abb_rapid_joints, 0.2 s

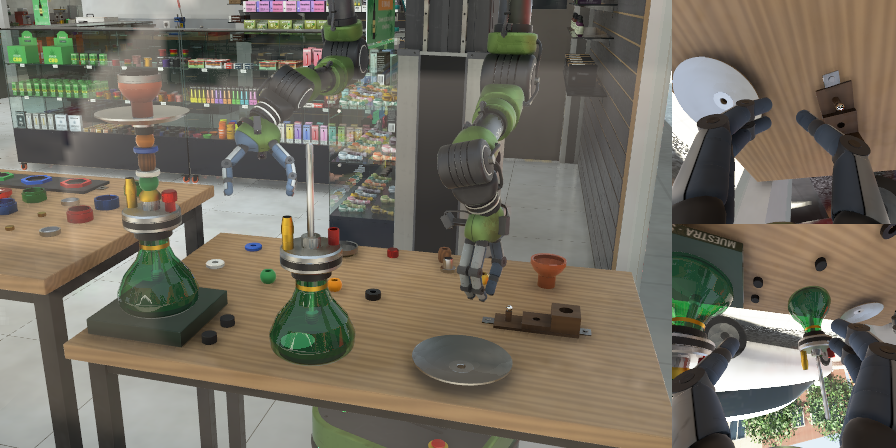R joints -14 -22 112 -32 -44 -87, 469 -123 931, 49 41 -77, -64 77 0, 101, tips 0 -60 145, 12 58 146, -12 58 147. L joints 10 -2 82 -16 -110 -19, 385 312 793, 12 7 -99, -98 16 -10, 27, tips 0 22 146, 12 -21 147, -12 -21 147. Torso joints 757. Base. Camera 1451 727 1277, -79 -54 -31, -56 83 0
T_ROB_R: MoveAbsJ [-14.4,-21.6,112.3,-31.6,-44.4,-86.9], vmax, fine, tool0;
T_ROB_R: g_MoveTo 101.0;
T_ROB_R: Set_thumb [0.0,-59.8,144.9];
T_ROB_R: Set_index [11.5,58.3,146.1];
T_ROB_R: Set_middle [-11.5,58.5,146.8];
T_ROB_L: MoveAbsJ [10.2,-2.2,81.5,-15.7,-110.1,-18.7], vmax, fine, tool0;
T_ROB_L: g_MoveTo 26.6;
T_ROB_L: Set_thumb [0.0,22.4,146.0];
T_ROB_L: Set_index [11.5,-21.3,147.1];
T_ROB_L: Set_middle [-11.5,-21.2,146.6];
Set_torso [756.8];
Set_base [0.0,0.0,0.0];

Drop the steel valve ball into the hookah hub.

T_ROB_R: g_MoveTo 100.7;
T_ROB_R: Set_thumb [0.0,-59.5,145.0];
T_ROB_R: Set_index [11.5,58.0,146.2];
T_ROB_R: Set_middle [-11.5,58.4,146.4];
T_ROB_L: MoveAbsJ [11.6,-7.1,84.1,-22.7,-107.5,-30.6], vmax, fine, tool0;
T_ROB_L: g_MoveTo 27.0;
T_ROB_L: Set_thumb [0.0,23.2,145.9];
T_ROB_L: Set_index [11.5,-21.4,147.1];
T_ROB_L: Set_middle [-11.5,-21.3,146.5];
Set_base [0.1,0.0,0.0];
